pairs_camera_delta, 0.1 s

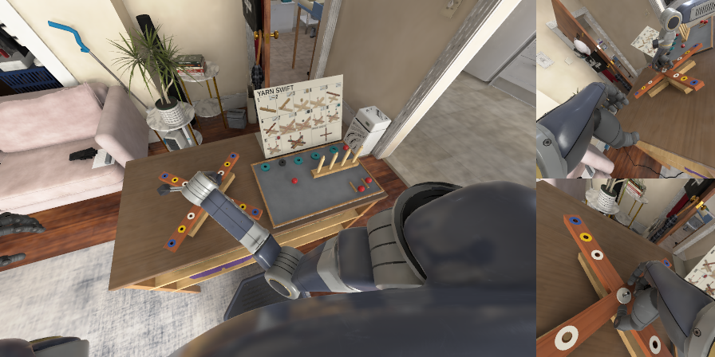R -227 54 677, -12 58 80, -15 -81 56, 26, tips 16 19 107, 16 75 108, 7 43 71, -10 41 62, -22 40 56. L -558 148 412, 21 22 95, -48 87 -10, 56, tips 15 -11 125, 21 -82 126, 4 -82 125, -13 -83 122, -27 -84 109. Base. Head -19 56. Camera 670, 0 -56 -83

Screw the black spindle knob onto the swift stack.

R: position x=+0 y=+0 z=+0 grip=+1 thumb thumb_x=+0 thumb_y=+0 thumb_z=+0 index index_x=+0 index_y=+0 index_z=-1 middle middle_x=+0 middle_y=+0 middle_z=+3 ring ring_x=+0 ring_y=+0 ring_z=+2 little little_x=+0 little_y=+0 little_z=+2 | L: position x=+0 y=+0 z=+0 thumb thumb_x=+0 thumb_y=+0 thumb_z=+0 index index_x=+0 index_y=+0 index_z=+0 ring ring_x=+0 ring_y=+0 ring_z=+0 little little_x=+0 little_y=+0 little_z=+0 | base forward=+0 left=+0 turn_left=+0.0 | head pan=+0.1 tilt=-0.1
